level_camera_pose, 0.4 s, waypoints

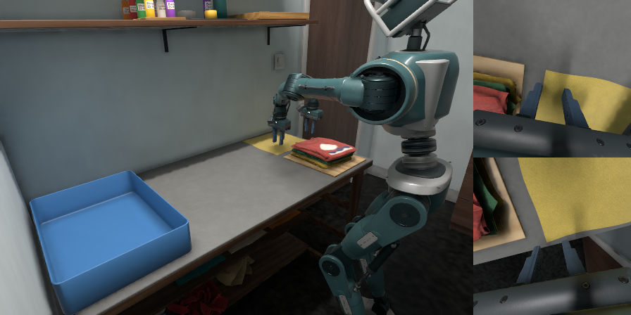R 386 499 1504, -2 100 5, -62 -5 79, 34. L 190 500 1348, -4 100 5, -62 -7 78, 34. Base. Camera 570, -1 40 92, 100 4 0
R597625626498600505438495579034 L547625587496600505438493578034 B500500500

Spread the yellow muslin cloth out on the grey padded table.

R596639626500600503438497579034 L547639587497600503438496578034
